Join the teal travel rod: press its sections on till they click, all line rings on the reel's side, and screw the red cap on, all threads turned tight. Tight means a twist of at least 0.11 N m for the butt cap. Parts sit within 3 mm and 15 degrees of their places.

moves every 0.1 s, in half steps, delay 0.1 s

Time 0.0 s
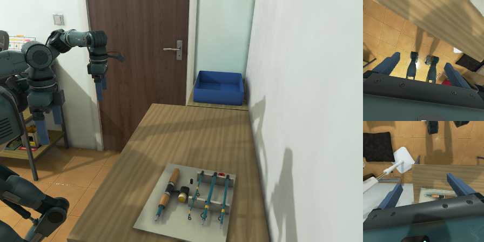C526 R414594427501600500490500599110e353555384 L422600523500600500511500401110e369558574

hold
R500494500 L500494500
R500482500e500482500 L500482500e500482500
R500466500e500464500 L500466500e500464500
R500454500e500456500 L500454500e500456500
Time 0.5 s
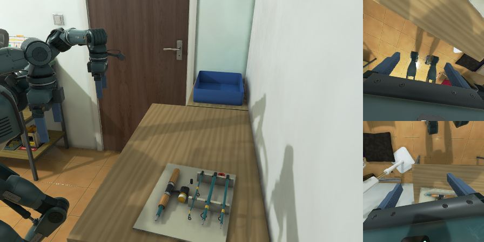C526 R414589427501600500490500599110e353551385 L422596523500600500511500401110e369554573

R500450500e500456503 L500450500e500458497
R500454500e500458503 L500454500e500458497
R500458500e500460500 L498458499e500460500
R500460500e500460500 L500460500e500460500
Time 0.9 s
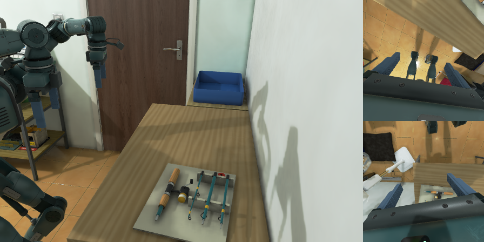C526 R414579427501600500490500599110e353541385 L422585523500600500511500401110e369545573

R500466500e500460497 L500466500e502460501
R500478500e499466494 L500478500e502466504
hold
hold
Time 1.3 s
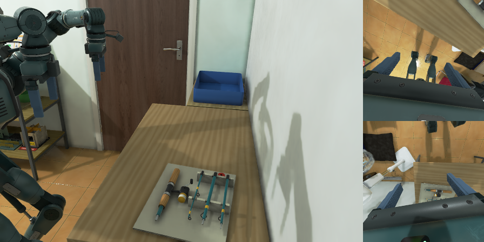C526 R414574427501600500490500600110e353535384 L422580523500600500511500401110e369538574

hold
hold
hold
B501501498
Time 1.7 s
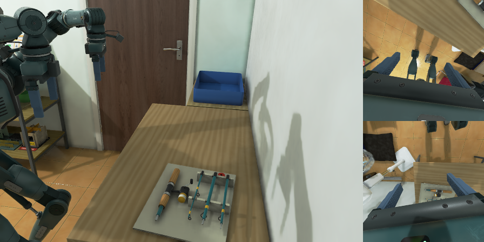C526 R414574427501600500490500599110e353535384 L422580523500600500511500401110e369538574

B507504492
B515509481
B524515469
B533520459
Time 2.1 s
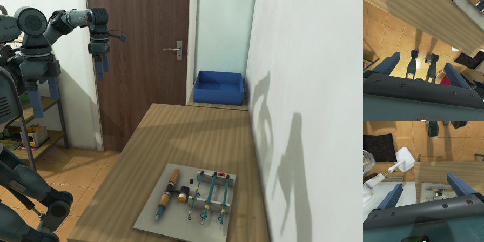C526 R416574425501600500495500600110e353535386 L429580521500600500505500400110e379538575

B541524451
B547527442
B552529436
B555531432
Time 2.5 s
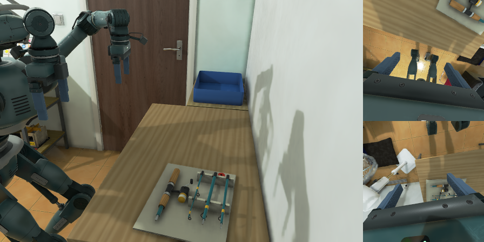C526 R424574421501600500515500599110e354535393 L455580512500600500486500401110e412538574

B556532431
B557532430
B555530432
B552529436
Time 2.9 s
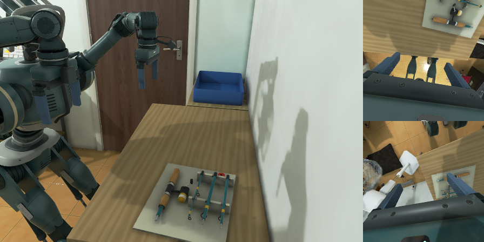C526 R430574415501600500533500594110e356535402 L478580498499600500467500405110e451538566

B547527442
B542524448
B534520457
B526516467
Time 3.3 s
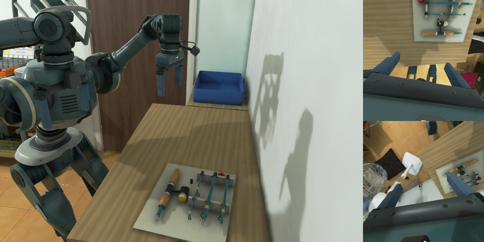C526 R434574408501600500548500588110e359535408 L495580483499600500453500412110e480538555

B518511477
B509505489
hold
hold
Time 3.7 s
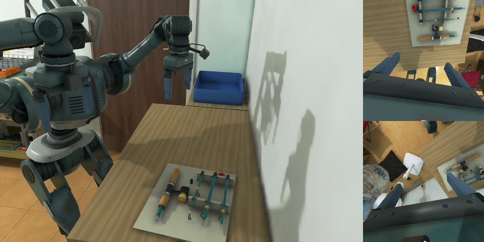C526 R435574406501600500552500586110e361535409 L499580478499600500449500414110e487538551

hold
hold
hold
hold
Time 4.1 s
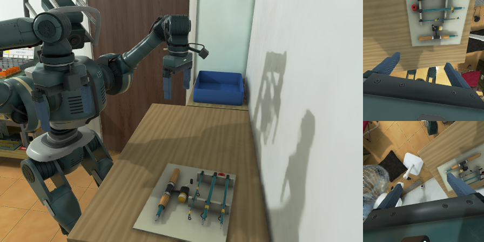C526 R435574406501600500552500586110e360535409 L499580478499600500449500414110e487538551

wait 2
R497502498501502498500
R494506495502504497500
R491510493505508497500
R487514490508510496500
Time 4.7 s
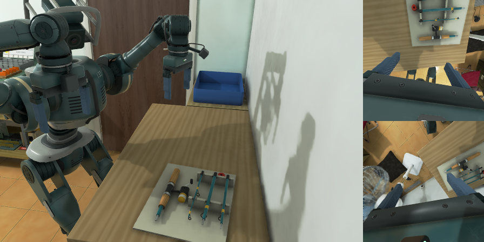C526 R434575406503600502554497584110e358537408 L499580478499600500449500414110e487538551

R484518488509512495500e472516493
R483522486512516491500e465518493
R481528488515518491500e462528487
R480534489517518491500e460536483
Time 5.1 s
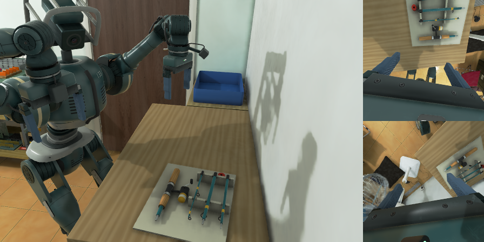C526 R430580403509599510563486576110e351541406 L499580478499600500449500414110e487538551

R479540494520520491500e457542484
R481542498524522489500e454550484
R483548505527522488500e455558482
R490552513530520488500e459564481
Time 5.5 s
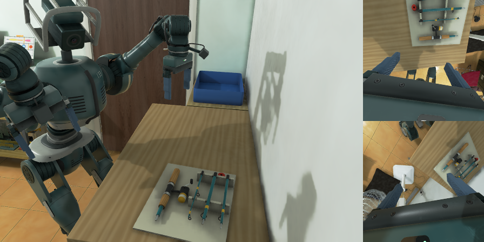C526 R426590402520595525572468561110e342552402 L499580478499600500449500414110e487538551

R497554523533518488500e462572480
R503556535537518489500e469580481
R511552547541516487500e474588482
R524534550541516484500e484594482
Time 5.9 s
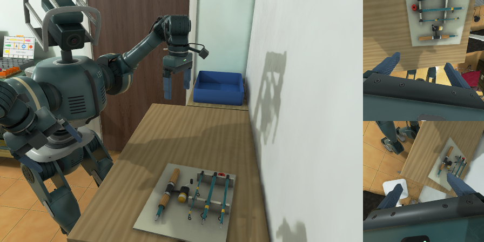C526 R426602409534582547575447539110e335570398 L499580478499600500449500414110e487538551

R538504543536516477500e494588485
R547478534530514472500
R551462535527512473500e513576487
R544466538526510483500e525570484
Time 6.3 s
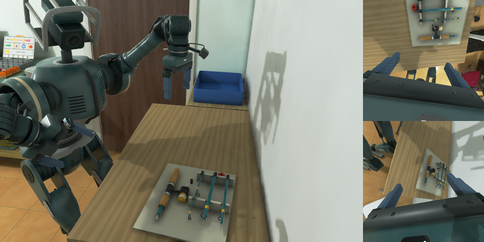C526 R436599418553560560566426515110e335588394 L499580478499600500449500414110e487538551

R528480535526508500500e528556487
R514494534525506517500e537542486
R507502533522506527500e541530487
R507502536518504532500e548524484
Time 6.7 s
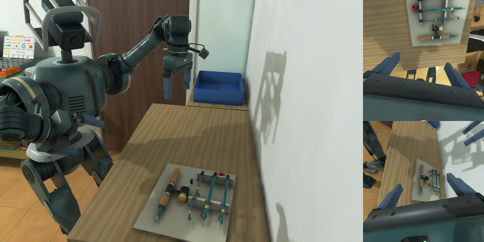C526 R440597426552553567573432497110e343598391 L499580478499600500449500414110e487538551

R507502539515502532500e552514485
R509502540511502534500e555508485
R509502543507502536500e555500485
R508502542500502536500e560492486
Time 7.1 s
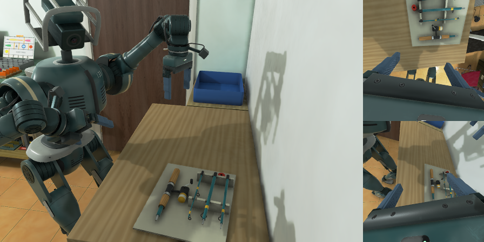C526 R442597436536559572590457491110e355600388 L499580478499600500449500414110e487538551

R506502541496504535500e560484489
R505500539493506535500e560474492
R504502537488508534500e561466494
R504504531484508533500e557460496
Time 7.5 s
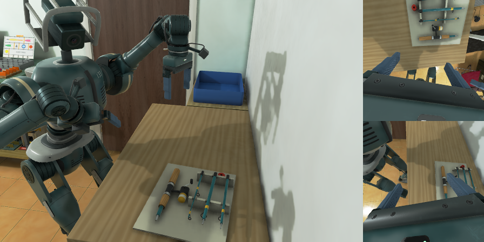C526 R444598444523570567597478489110e369595386 L499580478499600500449500414110e487538551

R500504526481512531500e551458497
R500502523478514528500e547454502 Le501502498
R499504517475516526500e546452506
R499502512473518525500e539446508
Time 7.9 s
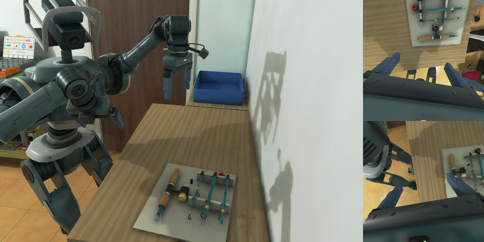C526 R444598450511586550598500480110e379585386 L499580478499600500449500414110e487538551

R498502506473520522500e534444512
R499502502471520518500e527446511
R498500499473520515500e524450514
R498500496474520513500e519450515
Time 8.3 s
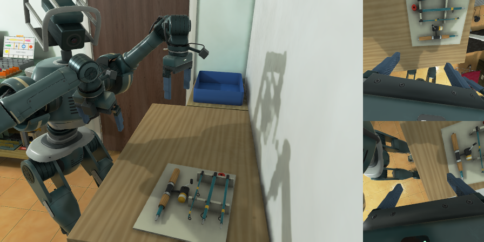C526 R443599450505594533594507466110e386573389 L499580478499600500449500414110e487538551

R498498493474522510500
R496496492474520507500e512454517
R497498490477518507500e508458516
R497496490481516505500e506464515
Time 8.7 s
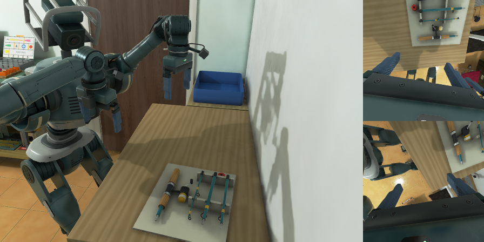C526 R443598449501599513587505451110e388563392 L499580478499600500449500414110e487538551

R499496492483516502500e504470514
R498496493486514502500
R498496493489510501500
R499496494492506501500e501482508
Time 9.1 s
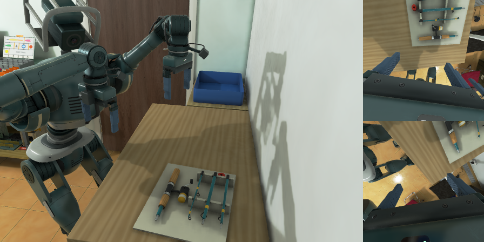C526 R442597447501600503582501442110e389559395 L499580478499600500449500414110e487538551

R500498497494504501500
hold
hold
L504502501500494500500
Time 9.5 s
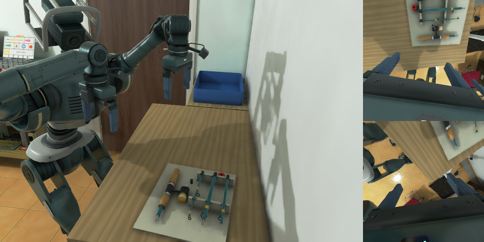C526 R442597447500600500580500441110e389557396 L499580478499600500449500414110e487538551

L508502503500486500500
L512504504500476500500
L518506506500466500500
L523510510500454500500
